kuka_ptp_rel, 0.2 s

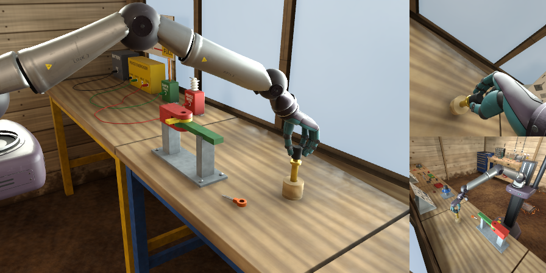R joints 17 70 -8 45 21 30 -19, 784 -234 948, 0 0 -100, 97 -23 0, 20, tips 16 28 124, 21 63 125, 4 63 126, -13 56 122, -27 59 109. Torso joints 765. Base. Camera -19 -823 1381, 58 72 -38, 78 -62 0

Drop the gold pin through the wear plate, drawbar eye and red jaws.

PTP_REL {A1 -0.15, A2 -2.33, A3 -0.51, A4 0.04, A5 -0.41, A6 2.30, A7 0.69}
GRIP(5.4)
SET_thumb({thumb_x 0.0, thumb_y 1.2, thumb_z -0.6})
SET_index({index_x -0.6, index_y -1.6, index_z -0.2})
